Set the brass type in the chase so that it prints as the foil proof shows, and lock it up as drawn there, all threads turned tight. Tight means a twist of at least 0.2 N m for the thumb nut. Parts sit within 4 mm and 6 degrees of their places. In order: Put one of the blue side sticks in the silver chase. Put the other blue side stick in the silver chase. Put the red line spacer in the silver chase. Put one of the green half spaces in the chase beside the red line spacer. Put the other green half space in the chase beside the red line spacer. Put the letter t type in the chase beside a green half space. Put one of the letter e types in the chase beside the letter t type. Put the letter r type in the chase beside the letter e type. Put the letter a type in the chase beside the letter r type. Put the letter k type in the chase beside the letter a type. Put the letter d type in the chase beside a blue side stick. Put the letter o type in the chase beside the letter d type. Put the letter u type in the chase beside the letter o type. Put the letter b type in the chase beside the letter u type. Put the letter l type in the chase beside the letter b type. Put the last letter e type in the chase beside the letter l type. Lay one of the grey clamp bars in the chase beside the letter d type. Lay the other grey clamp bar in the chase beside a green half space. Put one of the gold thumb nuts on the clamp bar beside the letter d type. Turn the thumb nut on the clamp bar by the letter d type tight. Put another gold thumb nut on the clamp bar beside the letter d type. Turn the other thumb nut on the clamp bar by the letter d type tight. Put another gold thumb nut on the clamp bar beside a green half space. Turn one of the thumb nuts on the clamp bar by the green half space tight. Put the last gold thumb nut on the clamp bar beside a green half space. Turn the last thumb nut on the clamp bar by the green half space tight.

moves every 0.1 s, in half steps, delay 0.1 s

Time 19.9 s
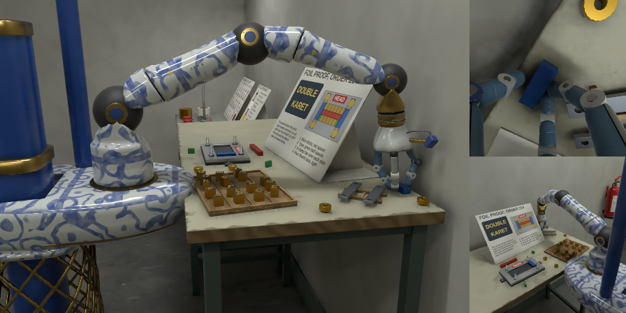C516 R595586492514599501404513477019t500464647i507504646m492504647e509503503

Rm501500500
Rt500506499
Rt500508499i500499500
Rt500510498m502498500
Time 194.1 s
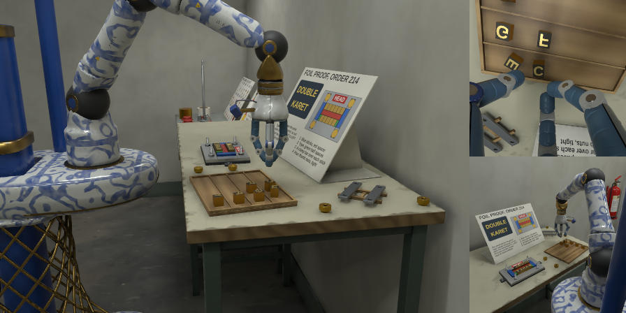C516 R521569490499600501514500599020t500462647i507504647m493504647e449474509

R512536463499512498500
R505532486
R500520497
R500506500499500498500
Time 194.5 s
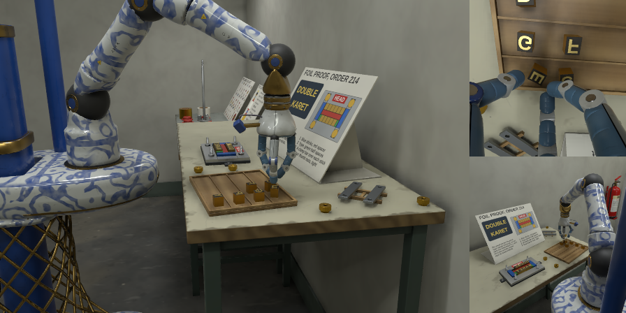C516 R523576485499600500519500598020t500462647i507504647m493504647e452478506

hold
hold
hold
R500504500
R500510500
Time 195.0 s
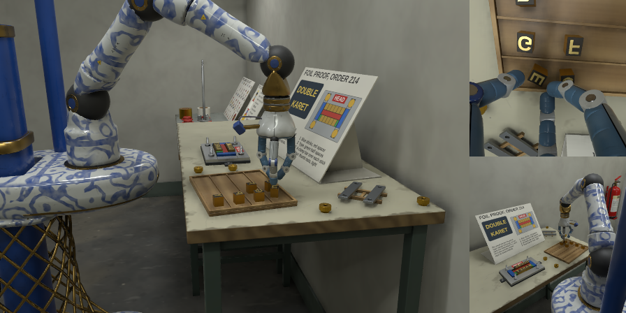C516 R523576485500600500519500598020t500462647i507504647m493504647e452478506

R500512500
R500512500500498500500
R500510500
R500512500
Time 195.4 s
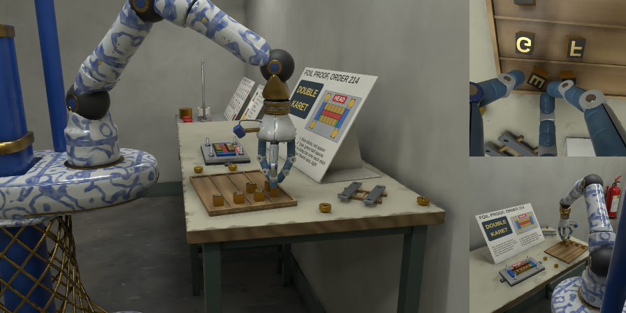C516 R523578485500600500518500598020t500462647i507504647m493504647e453479506

R500512500
R500510500
R500510500
R500508500
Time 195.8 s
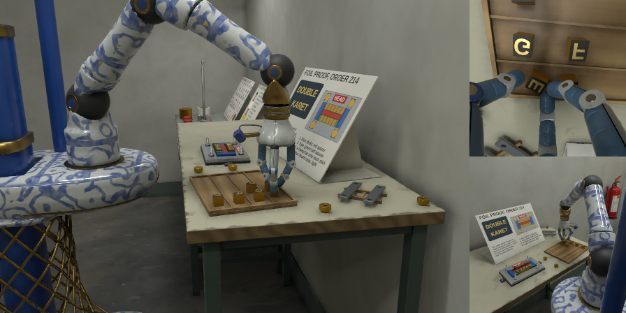C516 R523581485500600500518500598020t500462647i507504647m493504647e454480505

hold
Ri500502500
Ri500503500
hold
Rt500509500i501504500
Ri501504501
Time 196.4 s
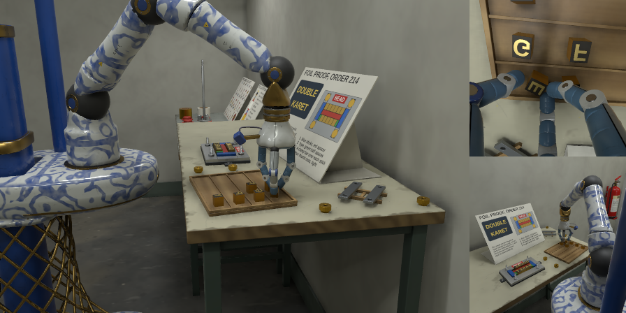C516 R523581485500600500518500598020t500462647i507504646m493504647e454480505

hold
Rt500505499i501503502
R501502502t500506499m501500499
Rt500508498i500500502m501499498
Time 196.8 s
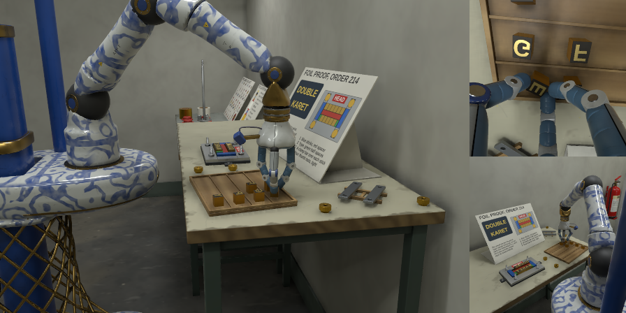C516 R523581485500600500518500598016t500470647i507505647m493505648e454480505

Rt500509498i500499501m501498497
Ri499497501m501497497
Rt500508497i499496499m502495496
Rt500507497i499495498m502494497
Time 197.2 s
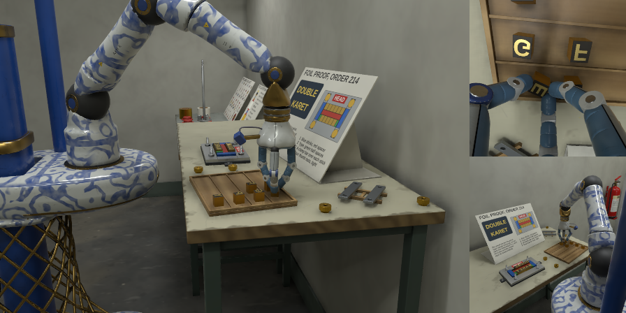C516 R523581485500600500518500598014t500472647i507505648m492506646e454480505

hold
hold
hold
R498484501
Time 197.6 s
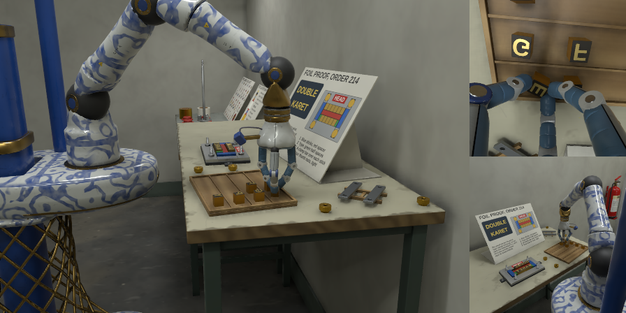C516 R523582485500600500518500598014t500472647i507505647m492505645e454480505

R498464504500498500500
R493440520500492500500
R487430543500484500500
R479448571500474500500
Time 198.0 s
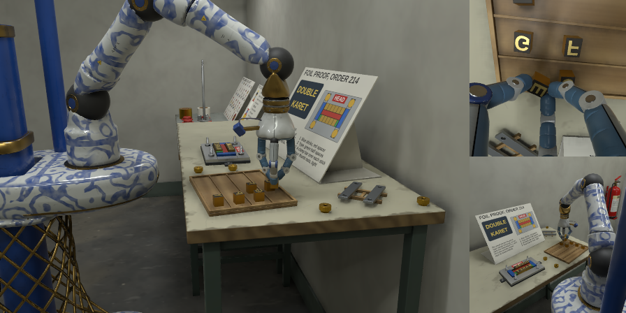C516 R522575487500600500516500599014t500472647i507505647m492505645e451477507

R471476593500464500500
R468492603500456500500
R468496603501450502500
R470498599501446502500e479482521
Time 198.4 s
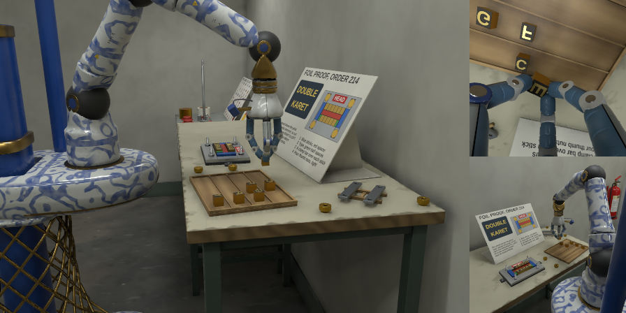C516 R517568505501600499491501600014t500472647i507505647m492505645e444468515

R470500599501444502500
R470500599501442502500
R471500598501440502500
R470500596501440502500
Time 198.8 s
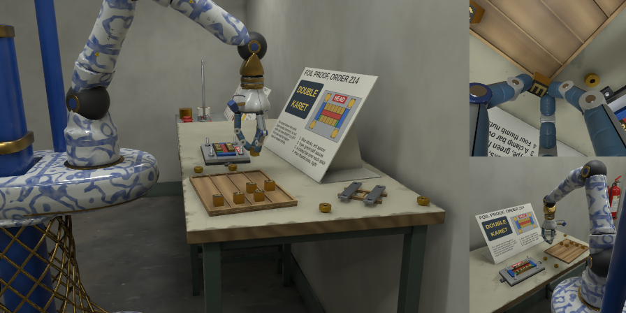C516 R510568529500600499448501585014t500472647i507505647m492505645e439464522

R469498594501438502500
R471498593501440502500
R472500595502440499500
R471500598502442499500
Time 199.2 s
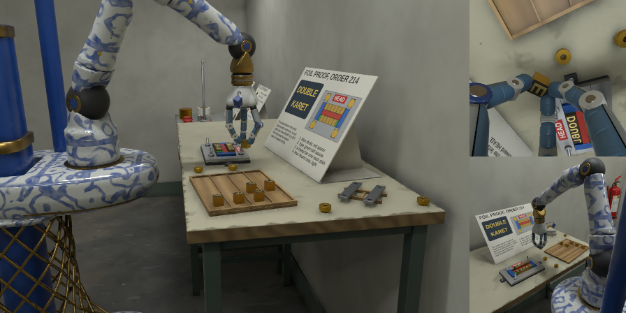C516 R504568547500600499419500558014t500472647i507505647m492505645e438463525

R470498599501444502500
R470500599501446502500
R470500599501450502500
R469500602501454502500
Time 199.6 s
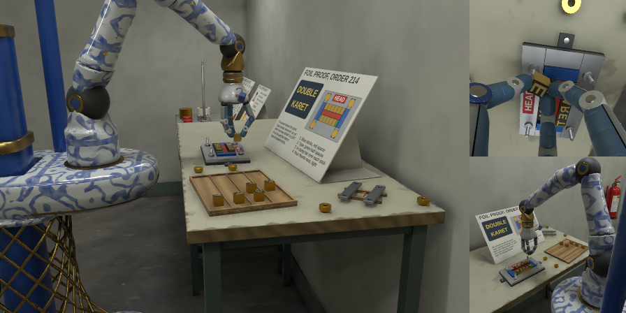C516 R497568570500600499401500515014t500472647i507505647m492505645e440464532

R470504599502460499500
R473514586502470499500
R481522565502482499500
R491526537503492500500
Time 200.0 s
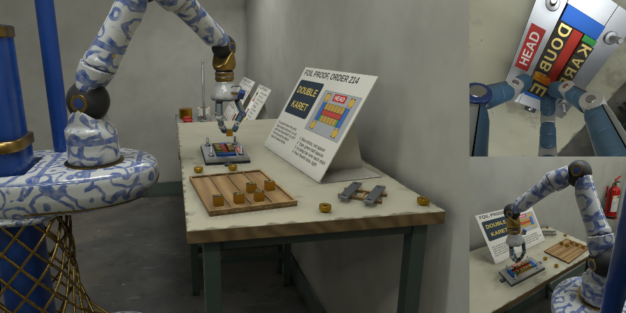C516 R491570590500600499401500489014t500472647i507505647m492505645e446466538

R494526515
R497516502
R500506500500500500500
hold
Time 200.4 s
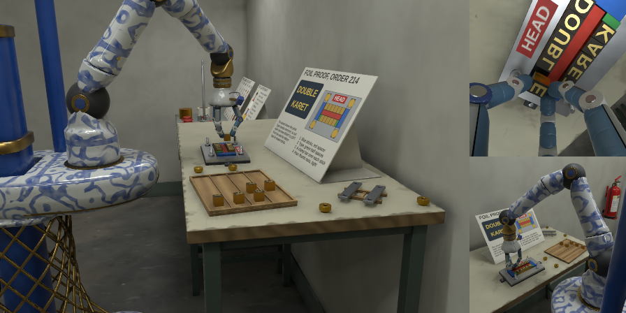C516 R490574593500600500401500487014t500472647i507505647m492505645e448468539

hold
R500498497
R503500498496498498500
R506502498493498498500
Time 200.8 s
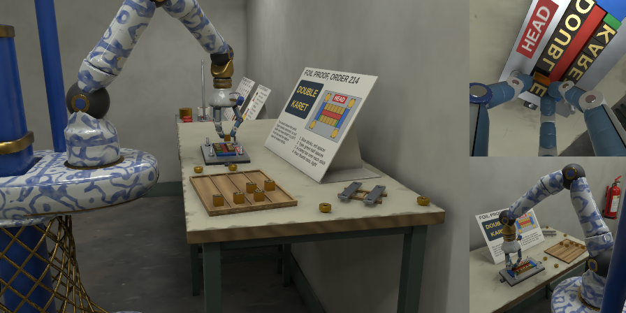C516 R490574593500600500401500487014t500472647i507505647m492505645e448468539

hold
R502502499497498500500
R500506500
R500510500
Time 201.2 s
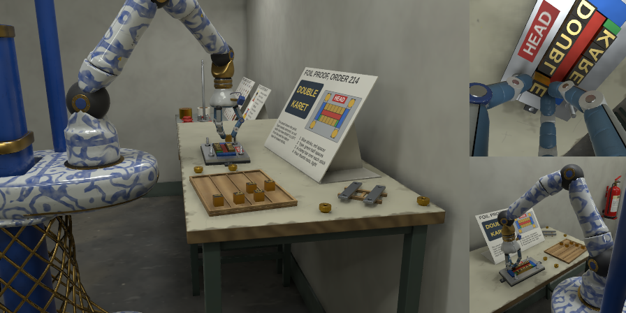C516 R491575593501600496401500485014t500472647i507505647m492505645e449469541

R500510500
R500506497
hold
R500502497
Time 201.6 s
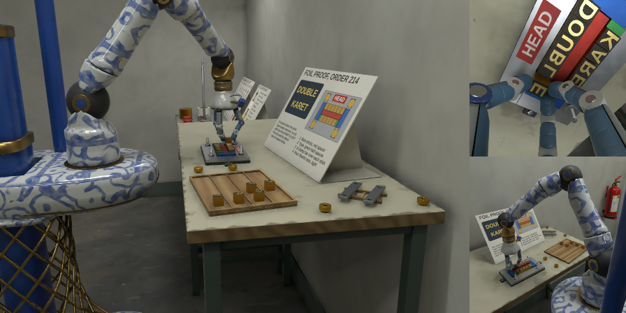C516 R491577593501600496401500485014t500472647i507505647m492505645e450469541

R499504498
R497506500
R494506499
R497508500
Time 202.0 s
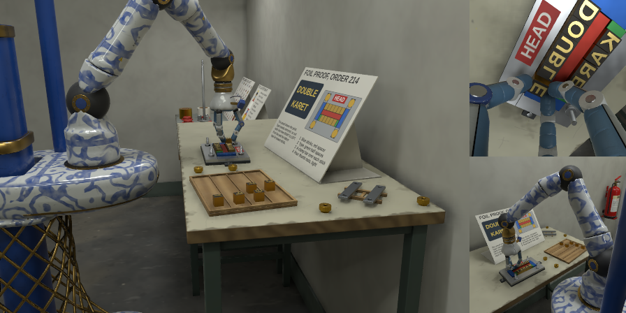C516 R491578592501600496401500485014t500472647i507505647m492505645e450470541

R500508500
R500506500
R497504500
hold
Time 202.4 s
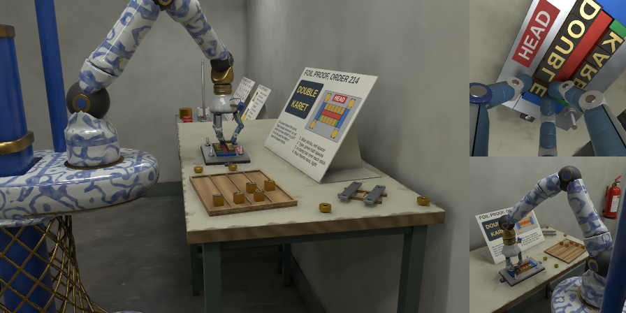C516 R491580592501600496401500485014t500472647i507505647m492505645e451470541

R500500500
hold
R500500500
Rt500488500i500499499m501499502
Rt500483499i500498498m504497501
Rt500484499i500498497m506496500
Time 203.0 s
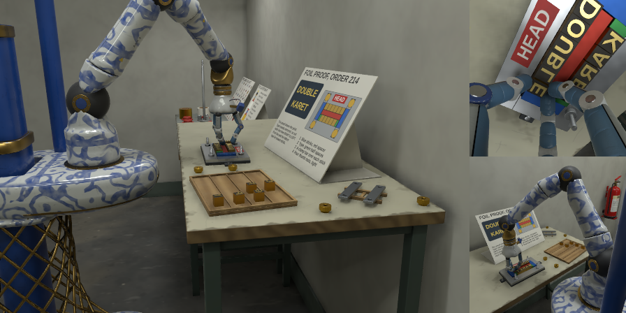C516 R491580592501600496401500485017t500467647i507504647m492504646e451470541

Rt500492499i500499499m504498500
Rt500503500i499500500m501500499
Rt500506501m499501500
Rt500506501m499501499
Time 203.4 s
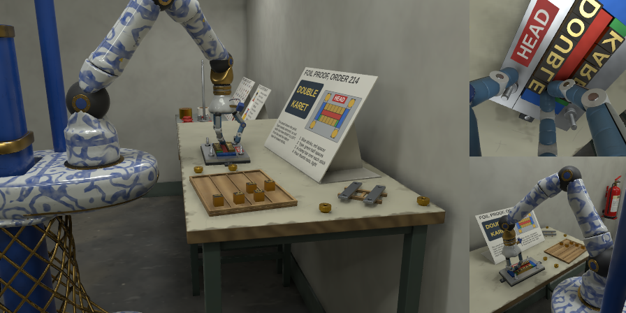C516 R490580592501600496401500485024t500456646i508504646m495503647e451470541

Ri499500500
Rt500502500
hold
hold
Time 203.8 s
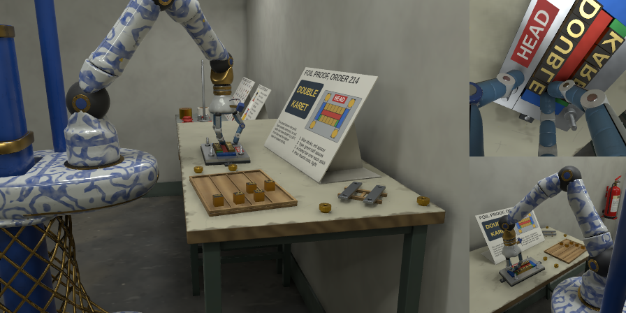C516 R491580592501600496401500485021t500462647i508504647m493504647e451470541

R500498500t500511500i516509500m484510500
R497494500t500505500i521512500m479512500
R497482500t500497500i524514500m475514500
R499472498t500487500i523515500m479512500
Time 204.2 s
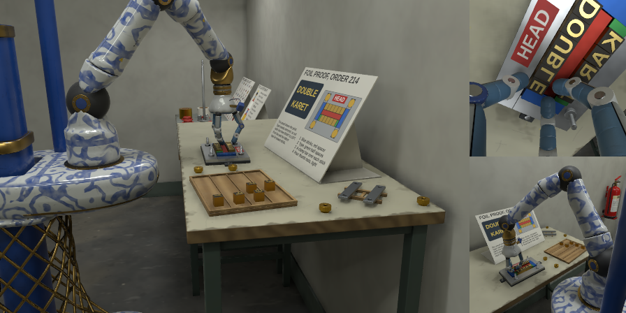C516 R490579592501600496401500485037t500469647i521511646m479512647e450469541

R500458500t500486500i521513499m484509500
R500450500i511507500
R500458500i504502500
R503472500
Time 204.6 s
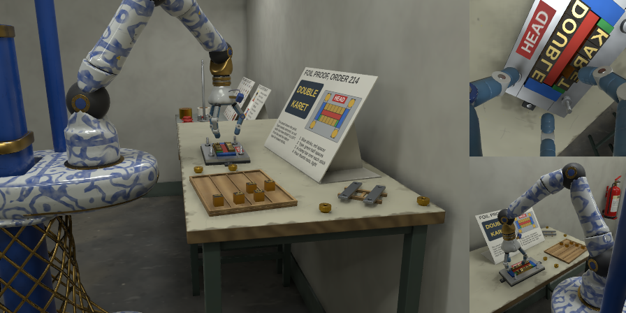C516 R490571592501600496401501485076t500455647i541524646m462522647e446467540

R503486500
Ri499499500
hold
hold
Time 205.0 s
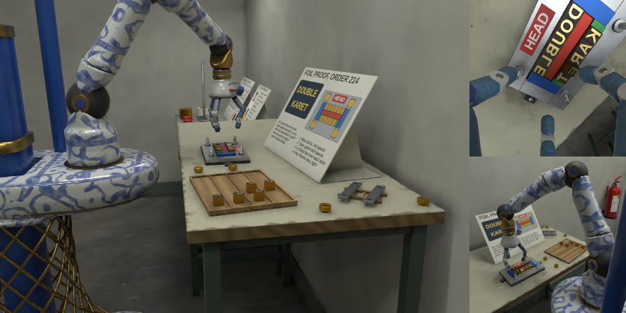C516 R491568592501600496401500485077t500453647i541523647m460523647e445466539

B501497500
B502489500
B505476500
B508464500
B511454500
